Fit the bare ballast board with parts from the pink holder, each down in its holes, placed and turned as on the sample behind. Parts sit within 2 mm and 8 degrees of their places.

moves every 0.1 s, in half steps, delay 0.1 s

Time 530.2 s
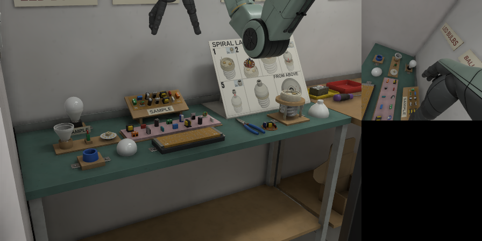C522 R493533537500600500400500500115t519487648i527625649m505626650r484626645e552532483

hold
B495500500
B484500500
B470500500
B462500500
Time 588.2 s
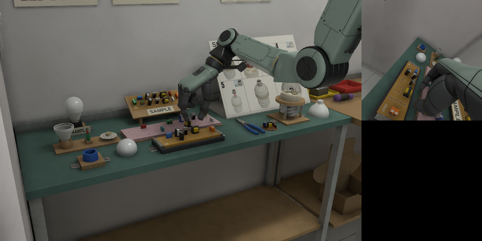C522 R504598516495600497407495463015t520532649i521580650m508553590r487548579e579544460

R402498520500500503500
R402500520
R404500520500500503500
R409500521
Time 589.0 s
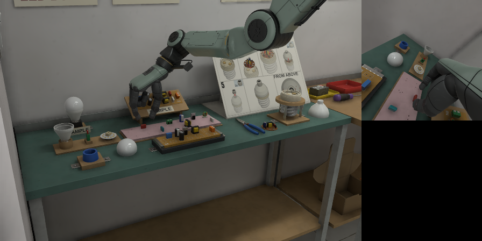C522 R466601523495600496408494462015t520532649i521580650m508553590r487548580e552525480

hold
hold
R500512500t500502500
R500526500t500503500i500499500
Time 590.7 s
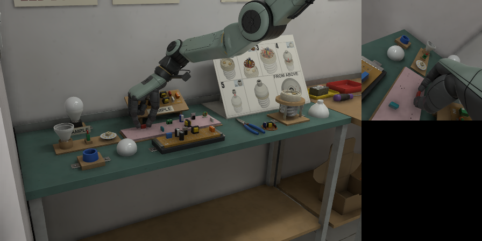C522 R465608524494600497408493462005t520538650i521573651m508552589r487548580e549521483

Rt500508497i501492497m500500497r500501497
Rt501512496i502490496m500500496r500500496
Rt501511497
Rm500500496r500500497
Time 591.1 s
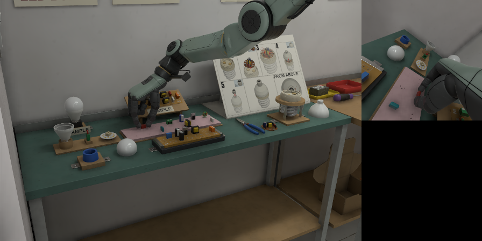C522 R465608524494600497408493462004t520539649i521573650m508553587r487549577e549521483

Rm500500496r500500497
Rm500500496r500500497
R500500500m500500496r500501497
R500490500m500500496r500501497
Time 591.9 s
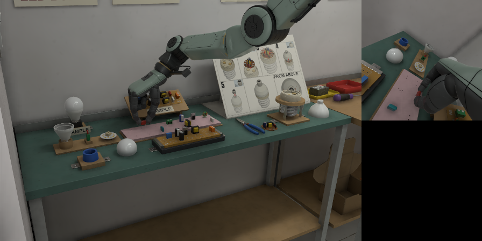C522 R466603523494600497408493462004t520539649i522572650m508553578r487550570e551524481

R529478494500528500500r500501498
R536494491500536500500
R543496489500540500500
R551498487500546500500
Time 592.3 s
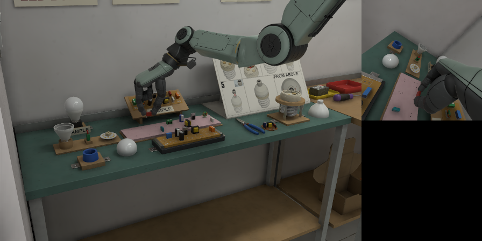C522 R471596522493600498402493480004t520539649i522572650m508554576r487551567e561535470

R557502487500552500500
R562502486500556500500
R563502484500558500500
R563502484500558500500
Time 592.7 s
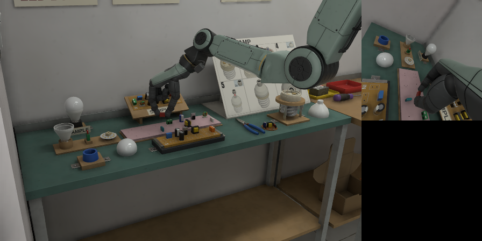C522 R484596519493600501402493519004t520539649i522572650m508554576r487551567e576545454

R562502486500558500500
R562502486501558498500
R565502485501558498500
R563502484501558498500
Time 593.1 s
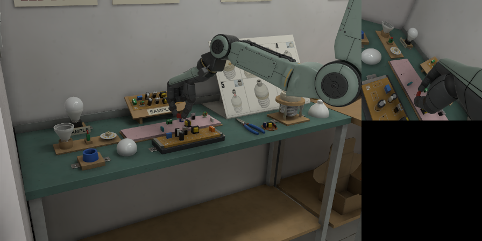C522 R498596516494600503420493560004t520539649i522572650m508554576r487551567e589549439

R561504484501558498500
R553506489501556498500t502511497
R541516490501546498500
R527536493500524497500
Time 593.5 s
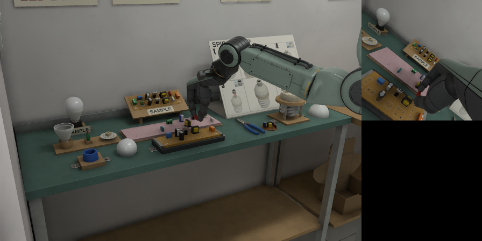C522 R511596513495600506454492588004t520539649i522572650m508554576r487551567e598550430

R514544498
R506528499
R503508500500500500500
hold
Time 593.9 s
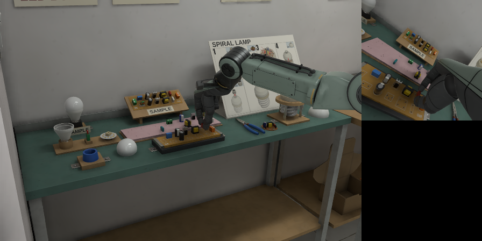C522 R515603512497600506463493593004t520539649i522572650m508554576r487551567e600550428

hold
R500500500499500502500
R500502500
R500504500
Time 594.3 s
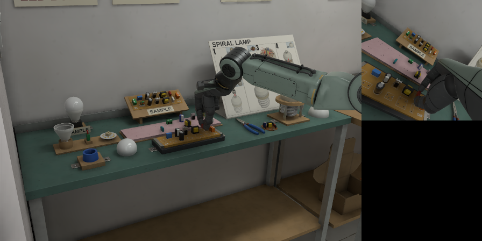C522 R516603512496600506463493593004t520539649i522572650m508554576r487551567e600550428

hold
R500504500
R500506500
R500506500
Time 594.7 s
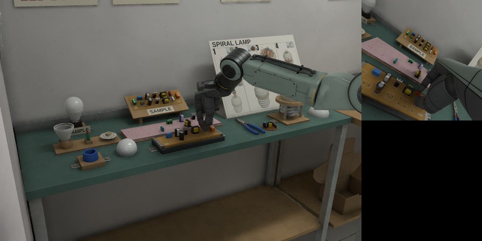C522 R516604512496600506463493593004t520539649i522572650m508554576r487551567e600550428

R500504500
hold
R500502500
hold
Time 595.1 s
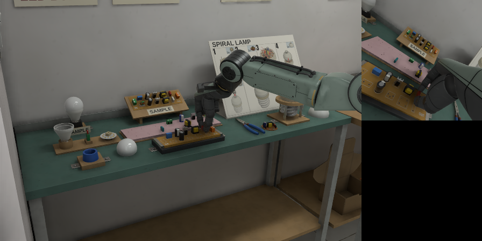C522 R516605512496600506463493593004t520539649i522572650m508554576r487551567e600550428

hold
Rt502508498i501493498
Rt500503499i500498499
Rt500499500i500501500
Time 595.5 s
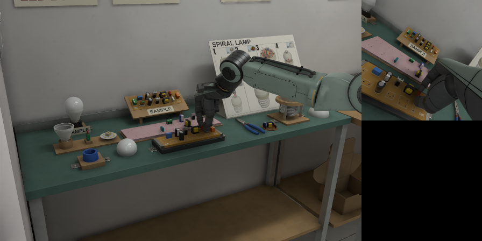C522 R516605512496600506463493593004t520539649i522573650m508554576r487551567e600550428

hold
Rt500499500
Rt500499500i500501500
Rt500497500i500503500
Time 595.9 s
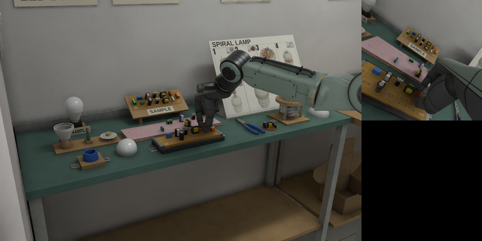C522 R516605512496600506463493593007t520538649i521574650m508554576r487551567e600550428

Rt500495500i499505500
Rt500496500i499503500
hold
hold
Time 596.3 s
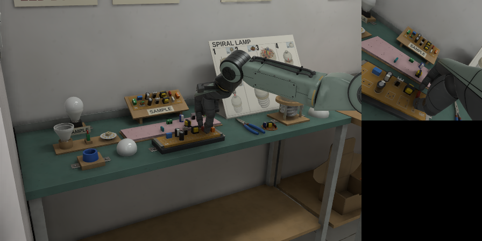C522 R516605512496600506463493593013t520534649i521578650m508554576r487551567e600550428

hold
R500478500t500497500i500502500m500498504r500498505
R496460505499502502500m500497505r500497507
R478464524496500509500t500498500m500499508r500497508
R457480543490498517500r500499507
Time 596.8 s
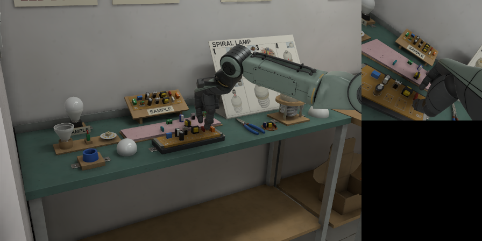C522 R515601512495600506464493593015t520531649i521580650m508552579r487549571e600550428

R440490560488498523500m500500504r500500505
R432498567487500528500m500500503r500501504
R431500569487500528500m500500503
R435504566487498528500r500500501
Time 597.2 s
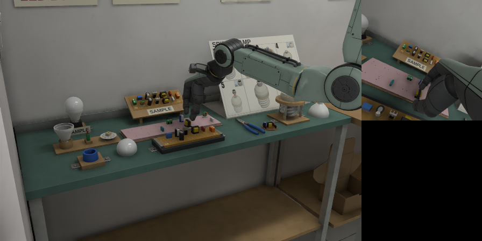C522 R500598526476597495464496593016t520531649i521581650m508551586r487548579e587549442

R452516549492500521500m499500503
R472526529496502512500m499501502
R485518511498500506500
R496506502m500501501
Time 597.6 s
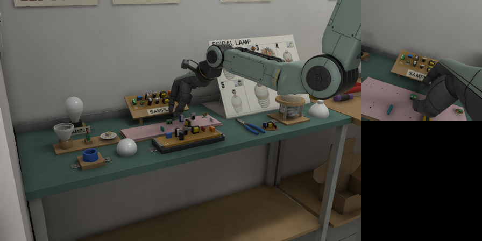C522 R491601535465593489464497593016t520531649i521581650m508552589r487548580e582547449

hold
hold
R495512496t500502500i500499500
R491524496t500505500i500495500
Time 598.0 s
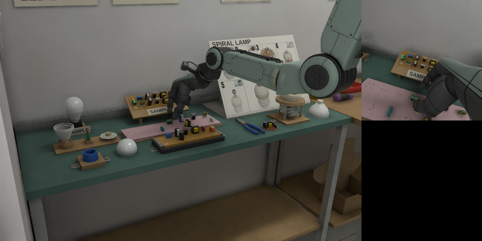C522 R490602535464593489464497593016t520531649i521581650m508552589r487548580e581547449

R488528496
R490524497t499505500i500495500
R494516498t500501500i500499500
Rt500505499i501495499m500500498r500500499
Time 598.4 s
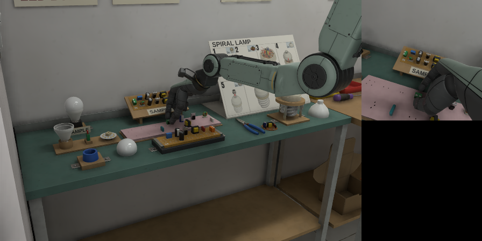C522 R488608535464593489464497593009t520536649i521576650m508552589r487548580e580547450

Rt500502500i500499500m500500501r500500501
Rt500502499i500497499m500500499r500500499
Rt500505499i500495499m500500497r500500497
Rt500508498i501491498
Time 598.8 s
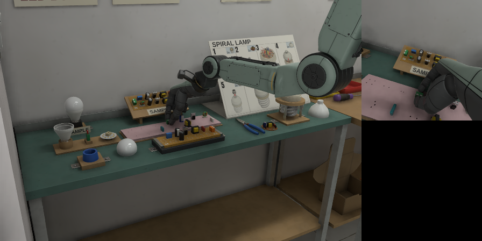C522 R488608534464593489464497593005t520539648i521573650m508552589r487548580e580547450

Rm500500496r500500496
Rt501506498i501494498m500500496r500500497
Rt501506498i501494498m500500496r500500497
Rm500500496r500500497
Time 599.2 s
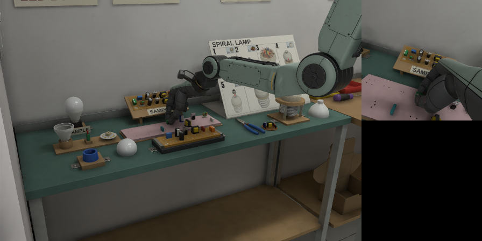C522 R488608534464593489464497593000t520542647i522569649m508553584r487548575e580547450

Rt501506499m500500496r500501497
Rr500501497
Rm500500497r500501497
R500498500t501507498m500501497r500501497
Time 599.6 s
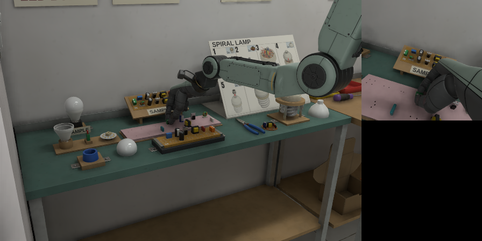C522 R488608534464593489464497593000t520542648i522568649m508553579r487549571e580547450

R500488500
R501476498
R500454493500502500500i501494498m500500499r500502499
R498440486500506500500
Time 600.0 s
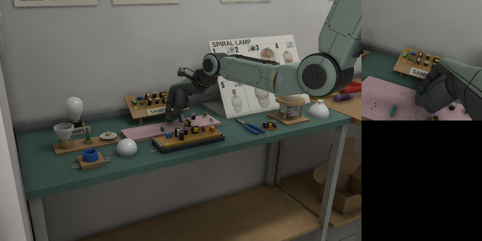C522 R488606534464593489464496593000t520543648i522568649m508554577r487550568e580547450

R498458476500520500500
R498484469500534500500
R497496463500540500500
R496496460500542500500
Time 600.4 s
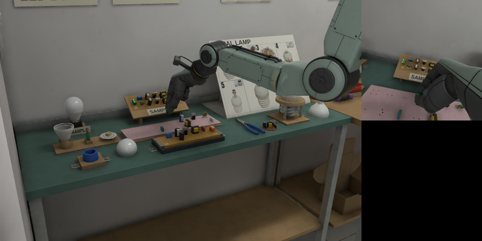C522 R488597530462592495479496598000t520543648i522568649m508554576r487552567e582548445

R496500458498542499500
R497502456498544499500
R494502454500546500500
R493502451500550500500
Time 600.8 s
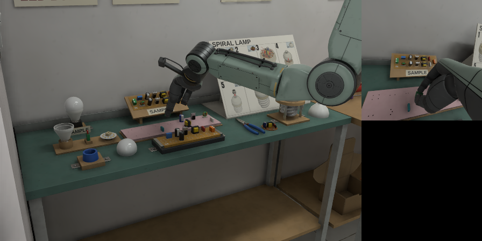C522 R487596520463592509516497599000t520543648i522568649m508554576r487552567e581548440

R493500445498554499500
R492500443498556499500
R492502443498558499500
R492502443497558498500
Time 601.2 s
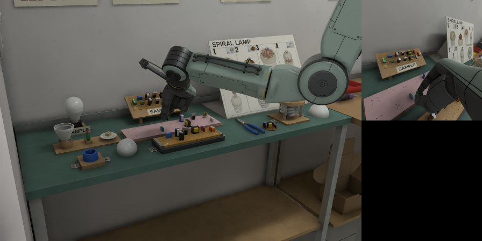C522 R486596510468592522551497586000t520543648i522568649m508554576r487552567e573547439

R490502441497558498500
R491502444496558499500
R492504450496556499500
R493512458497550498500
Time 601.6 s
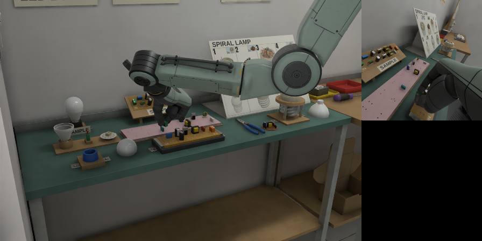C522 R485596498480592534583497555000t520543648i522568649m508554576r487552567e557541439

R495532472497530498500
R497544483
R500528493
R501508498
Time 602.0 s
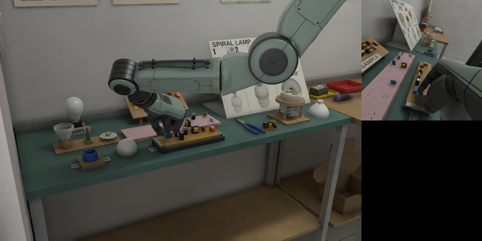C522 R484603491489592537594497534000t520543648i522568649m508554576r487552567e546536440

hold
hold
R500502500502498501500
R500504500
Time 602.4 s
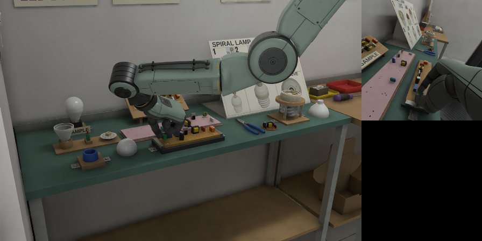C522 R484603491489593536594497534000t520543648i522568649m508554576r487552567e546536440

hold
R500502500500498500500
R500504500
R500506500
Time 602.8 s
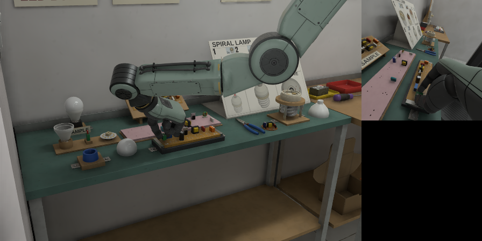C522 R484604491488592537593497536000t520543648i522568649m508554576r487552567e546536440

R500506500
R500506500
hold
hold
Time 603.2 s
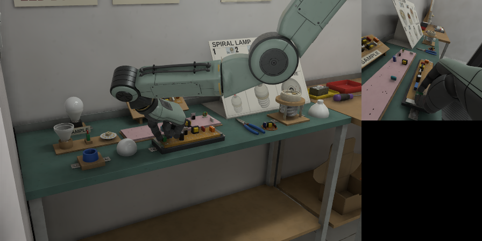C522 R484606491488592537593497536000t520543648i522568649m508554576r487552567e546536440

hold
Rt500503499i500497499
Rt501500500i500499500
Rt500499500i500501500
R500502500
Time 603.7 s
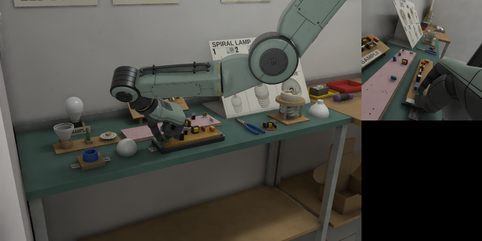C522 R484606491488592537593497536000t520542648i522569649m508554576r487552567e546536440

Rt500499500i500501500
Rt500499500i500501500
Ri500501500
Rt500498500
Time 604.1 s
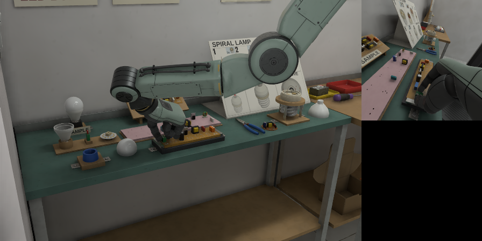C522 R484606491488592537593498536001t520541648i522570649m508554576r487552567e546536440

hold
hold
R500500500
Rt499497500i499501500
